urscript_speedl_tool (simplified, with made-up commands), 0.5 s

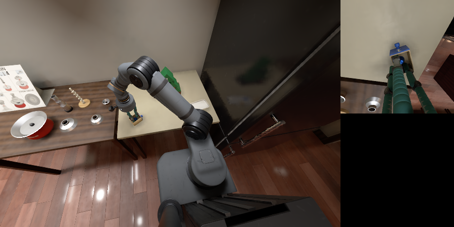R -257 710 427, 0 100 0, 93 0 -37, 36. Camera 1542, 0 84 54, 100 0 0

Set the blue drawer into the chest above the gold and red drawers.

speedl(in_tool([0.000, 0.000, -0.058, 0.00, 0.00, 0.00]), a=5)
rq_move(183)
